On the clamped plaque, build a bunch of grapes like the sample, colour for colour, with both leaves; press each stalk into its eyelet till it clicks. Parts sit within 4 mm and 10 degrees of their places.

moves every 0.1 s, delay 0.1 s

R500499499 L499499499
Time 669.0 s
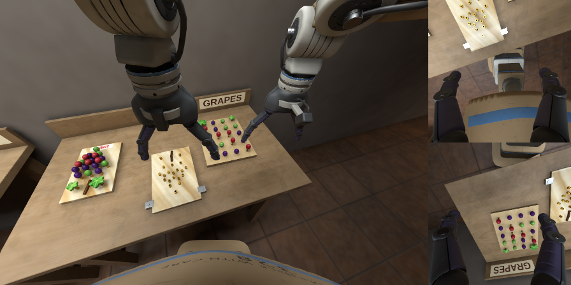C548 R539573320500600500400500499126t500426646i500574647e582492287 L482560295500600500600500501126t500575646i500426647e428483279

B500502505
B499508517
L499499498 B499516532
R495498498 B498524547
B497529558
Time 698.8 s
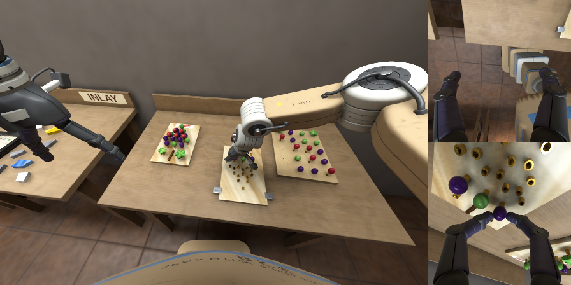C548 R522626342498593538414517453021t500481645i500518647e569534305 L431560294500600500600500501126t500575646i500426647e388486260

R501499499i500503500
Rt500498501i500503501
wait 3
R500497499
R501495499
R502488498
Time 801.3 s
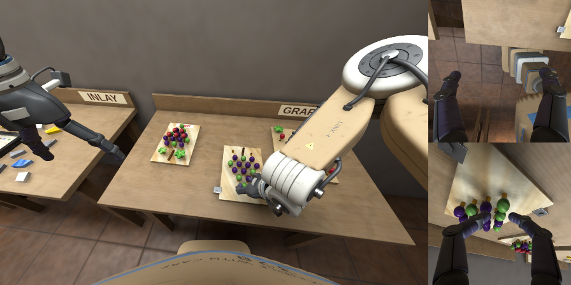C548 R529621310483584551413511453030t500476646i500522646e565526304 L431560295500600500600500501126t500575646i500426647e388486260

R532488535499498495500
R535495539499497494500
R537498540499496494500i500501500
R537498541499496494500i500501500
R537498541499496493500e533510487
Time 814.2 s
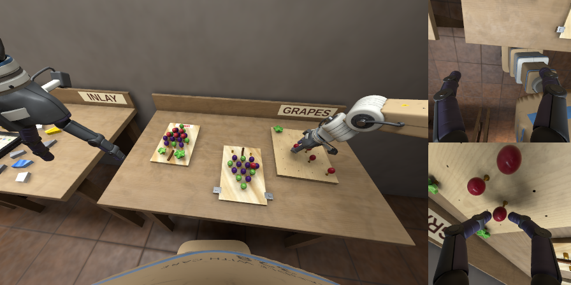C548 R594625357502589546428533439025t500479646i500521647e620535285 L431560294500600500600500501126t500575646i500426647e387486260

Rt500505500i500495500
R500499498t500505500i500495500
Rt500504498i500493497
R499497499t500509496i500486494
R500494499t500513494i500480491
R500489499i500482493
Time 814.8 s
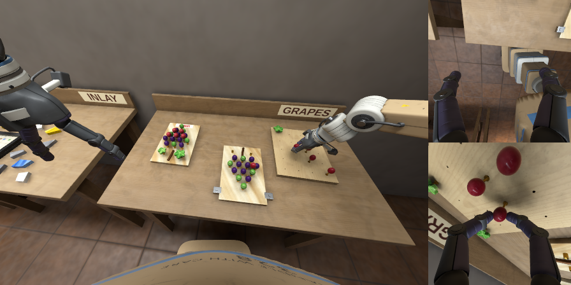C548 R594625357502589546428533439018t500483646i500517646e620535285 L431560294500600500600500501126t500575646i500426647e387486260

R499482499t500513495i500481493
R499471499i500481492
R496463498
R484465492500499500500
R470471487e491482505
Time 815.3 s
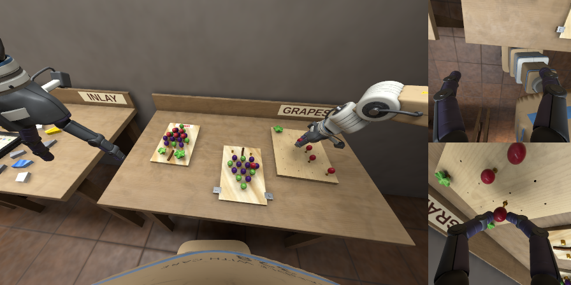C548 R594613356501589546428533439017t500483646i500517646e622529283 L431560294500600500600500501126t500575646i500426647e387486260

R460483484499499500500e484486512
R455494481e480491516
R453499480e475493519
R454498480500499500500
R453498480
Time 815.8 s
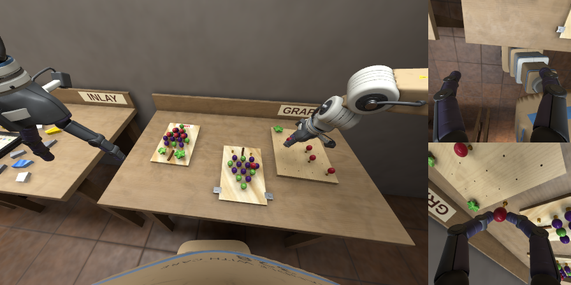C548 R574606348501589546429533438017t500483646i500517646e614522288 L431560294500600500600500501126t500575646i500426647e388486260

R454499480
R453499480500499500500
R453499479
R453499479e454493515
R456500481499499501500e452489510
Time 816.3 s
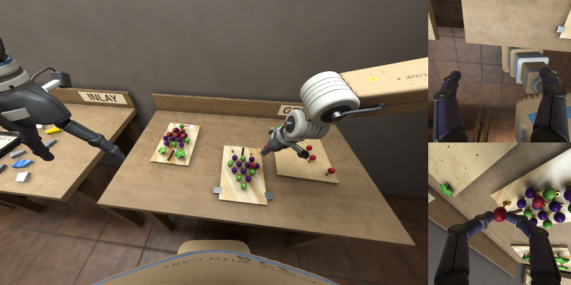C548 R548606338500589546430533437017t500483646i500517646e595520298 L431560294500600500600500501126t500575646i500426647e388486260

R461504483e455490506
R469508486
R482512491500500500500
R493512495
R499508497
